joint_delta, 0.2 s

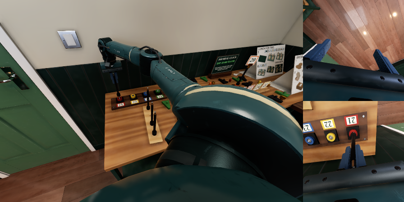R joints 94 33 -89 34 -90 95 -150, 620 -395 176, 0 1 -100, 49 87 1, 11. L joints -30 79 55 122 95 -116 32, 291 439 221, 0 0 -100, -12 99 0, 110. Torso joints 364. Base. Head -53 40. Camera 80 -68 502, 46 -61 -64, -80 -60 0

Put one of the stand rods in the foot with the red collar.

R489502500502500489501489 L500500500500500500500500
